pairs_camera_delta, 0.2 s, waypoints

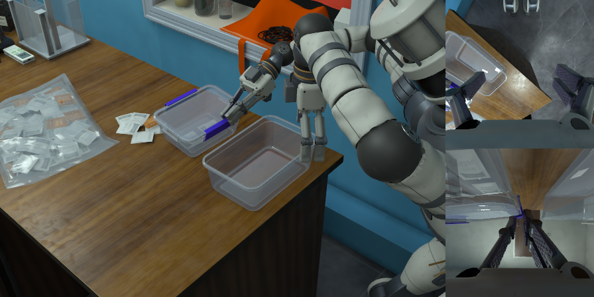R 17 -91 1466, -64 74 -21, 68 43 -59, 13. L 166 -17 1088, 4 79 61, 3 61 -79, 120. Camera 1671, -4 -79 -61

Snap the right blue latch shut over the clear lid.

R: position x=+1 y=-2 z=-2 rotation rx=-0.1 ry=+0.3 rz=-0.4 grip=+17 | L: position x=+0 y=+0 z=+0
